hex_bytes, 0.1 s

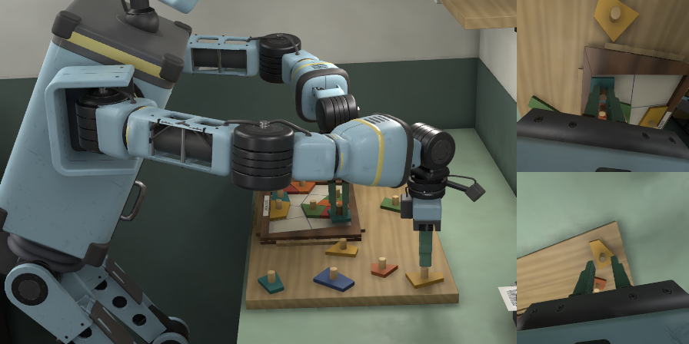R 260 724 1389, -1 100 0, -15 0 -99, 30. L 127 735 1633, 0 100 0, -99 0 12, 13. Base. Camera 799, -2 37 93, 100 6 0

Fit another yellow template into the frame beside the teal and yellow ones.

800800814800800800BAE80080780E800800800F12800800800
